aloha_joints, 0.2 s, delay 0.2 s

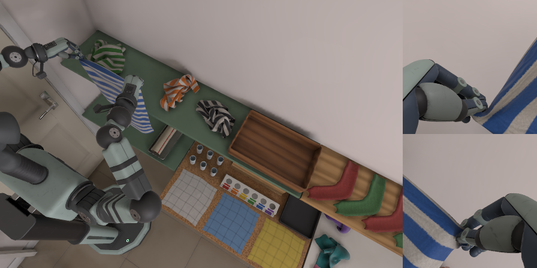R joints 156 47 79 107 56 -5 -30, 482 -114 737, 50 34 -80, 78 23 58, 0, tips 13 42 104, 19 47 107, 2 38 104, -11 38 102. L joints 160 49 76 109 59 -5 -29, 477 143 731, 51 -29 -81, -80 18 -57, 0, tips 15 -37 105, 18 -43 106, 3 -38 105, -10 -38 102. Torso joints 837. Base. Camera 154 -558 1431, 39 18 -91, 53 -85 6
[2.798, 0.859, 1.325, 1.903, 1.030, -0.085, -0.509, 0.00, 0.015, -0.037, 0.105, 0.018, -0.043, 0.106, 0.003, -0.038, 0.105, -0.010, -0.038, 0.102, 2.726, 0.817, 1.386, 1.864, 0.983, -0.081, -0.526, 0.00, 0.013, 0.042, 0.104, 0.019, 0.047, 0.107, 0.002, 0.038, 0.104, -0.011, 0.038, 0.102, 0.837, 0.000, 0.000, 0.000]

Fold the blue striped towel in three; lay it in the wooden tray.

[2.797, 0.863, 1.323, 1.899, 1.032, -0.090, -0.520, 0.00, 0.017, -0.068, 0.087, 0.016, -0.023, 0.097, 0.004, -0.029, 0.100, -0.010, -0.038, 0.102, 2.724, 0.823, 1.386, 1.865, 0.984, -0.080, -0.525, 0.00, 0.017, 0.071, 0.087, 0.015, 0.023, 0.096, 0.004, 0.031, 0.100, -0.011, 0.039, 0.102, 0.837, 0.000, 0.000, 0.000]
